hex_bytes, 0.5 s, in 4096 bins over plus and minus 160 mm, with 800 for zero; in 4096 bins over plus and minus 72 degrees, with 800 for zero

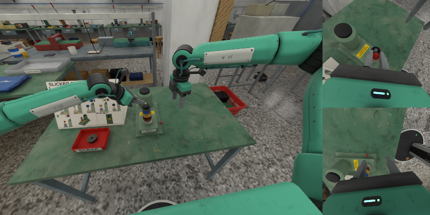R 80 352 420, 0 100 0, 38 0 -93, 60. L -107 369 442, 57 70 43, 60 0 -80, 20. Base. Head -9 43. Camera 608, 0 68 73, 100 0 0

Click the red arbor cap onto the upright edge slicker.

8008008008008008007558D97FD906800800800FFF800800800800800
